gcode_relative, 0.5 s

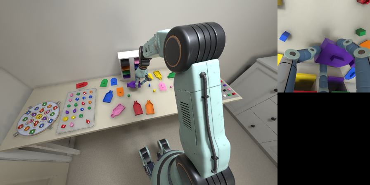R 522 -10 71, 3 14 -99, 32 94 14, 46, tips 0 -16 146, 34 19 151, -34 18 151. Base. Camera 49 183 612, 57 -22 -79, -37 -93 0

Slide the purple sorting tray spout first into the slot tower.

G91 G1 X-17.5 Y47.7 Z7.4 A-0.6 B-1.4 C-42.3 S31.0
